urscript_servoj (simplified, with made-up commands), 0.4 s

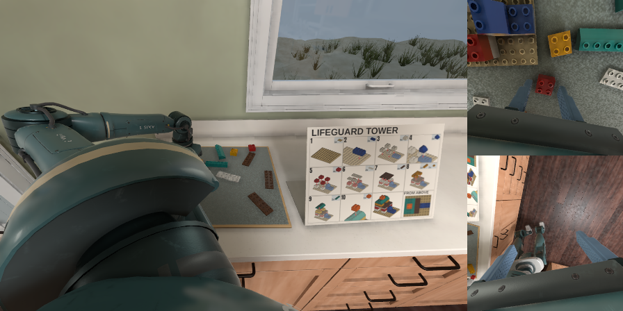R joints -16 143 43 84 -39 106 -150, 384 -272 465, 0 0 -100, 0 -100 0, 110. L joints 86 117 -103 105 -93 74 29, 201 594 40, -1 0 -100, 65 -76 -1, 48. Torso joints 456. Base. Head 57 37. Camera 76 73 498, 43 67 -60, 84 -54 0
right: servoj([-0.2720, 2.4987, 0.7573, 1.4659, -0.6811, 1.8557, -2.6129])
right: rq_move(0)
left: servoj([1.5063, 2.0446, -1.8036, 1.8290, -1.6206, 1.2880, 0.5026])
left: rq_move(145)
set_torso([0.456])
set_base([0.000, 0.000, 0.0000])
set_head([0.9993, 0.6482])

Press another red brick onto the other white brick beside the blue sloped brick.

left: servoj([1.4979, 2.0321, -1.8401, 1.8185, -1.6262, 1.2431, 0.5052])
set_base([0.000, 0.000, 0.0001])
